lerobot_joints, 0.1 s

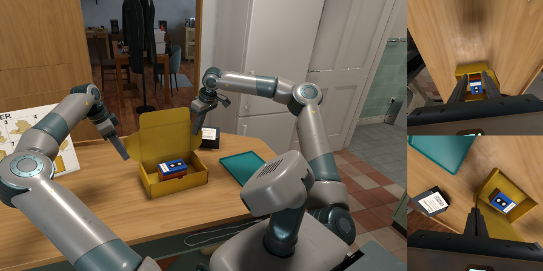R joints 130 29 -113 84 -62 79 27, 684 -156 1086, 24 11 -96, -37 93 1, 2. L joints 122 31 -106 72 -48 87 -54, 676 159 1076, -2 -37 -93, 100 -6 0, 43. Torso joints 543. Base. Camera -177 358 1631, 73 -47 -49, -52 -85 5
{"right_j1.pos": 130.3, "right_j2.pos": 28.7, "right_j3.pos": -112.6, "right_j4.pos": 83.5, "right_j5.pos": -62.1, "right_j6.pos": 79.1, "right_j7.pos": 27.3, "right_grip.pos": 1, "left_j1.pos": 121.6, "left_j2.pos": 31.5, "left_j3.pos": -106.2, "left_j4.pos": 71.8, "left_j5.pos": -47.5, "left_j6.pos": 86.5, "left_j7.pos": -54.2, "left_grip.pos": 33, "t1.pos": 542.7, "forward.pos": 0.0, "left.pos": 0.0, "turn_left.pos": 0.0}

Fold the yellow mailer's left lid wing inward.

{"right_j1.pos": 130.1, "right_j2.pos": 28.9, "right_j3.pos": -112.5, "right_j4.pos": 83.4, "right_j5.pos": -61.8, "right_j6.pos": 79.1, "right_j7.pos": 27.1, "right_grip.pos": 0, "left_j1.pos": 117.0, "left_j2.pos": 29.1, "left_j3.pos": -104.4, "left_j4.pos": 56.2, "left_j5.pos": -43.7, "left_j6.pos": 88.5, "left_j7.pos": -62.9, "left_grip.pos": 37, "t1.pos": 542.6, "forward.pos": 0.0, "left.pos": 0.0, "turn_left.pos": 0.0}
